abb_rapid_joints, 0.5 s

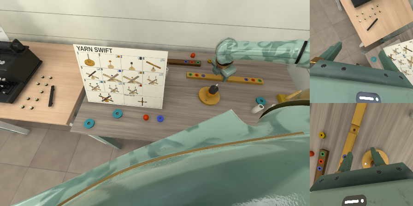R joints 50 76 -75 102 79 -91 -30, 368 -518 113, 2 -39 -92, -100 -5 0, 54. L joints 68 81 -59 132 94 -104 -77, 418 383 333, 47 18 -86, 35 -94 -1, 110. Torso joints 420. Base. Camera 99 -25 637, 43 -18 -89, -39 -92 0
T_ROB_R: MoveAbsJ [49.6,75.6,-75.0,102.2,78.6,-91.4,-29.5], vmax, fine, tool0;
T_ROB_R: g_MoveTo 53.5;
T_ROB_L: MoveAbsJ [67.6,81.3,-59.4,132.4,94.4,-103.9,-77.5], vmax, fine, tool0;
T_ROB_L: g_MoveTo 110.0;
Set_torso [419.8];
Set_base [0.0,0.0,0.0];

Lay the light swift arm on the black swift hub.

T_ROB_R: MoveAbsJ [50.5,66.3,-71.2,76.0,88.3,-88.2,-30.6], vmax, fine, tool0;
T_ROB_L: MoveAbsJ [67.6,81.3,-59.3,132.4,94.5,-104.0,-77.4], vmax, fine, tool0;
Set_base [-0.1,0.2,0.0];
